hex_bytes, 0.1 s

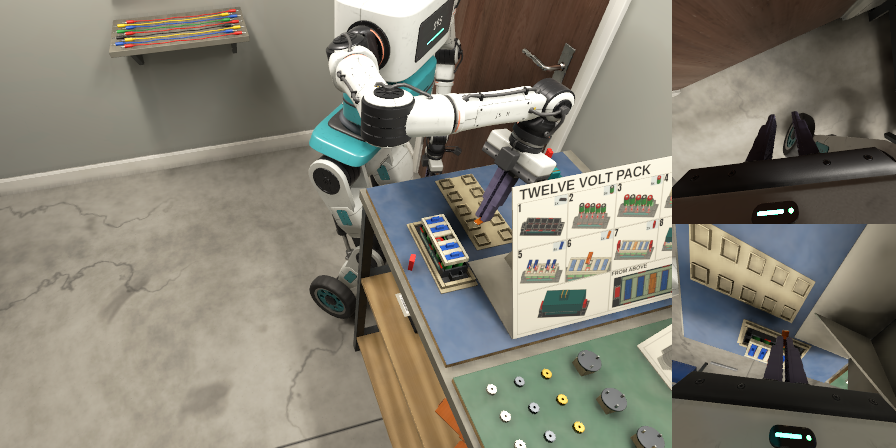R 316 695 657, -25 96 -16, 53 -1 -85, 5. L 389 1302 1386, 0 100 0, 4 0 -100, 30. Base. Camera 1672, 0 74 67, 100 0 0

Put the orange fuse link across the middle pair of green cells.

6FB7D886984B8048E7FFF800800800800800800C4C800800800
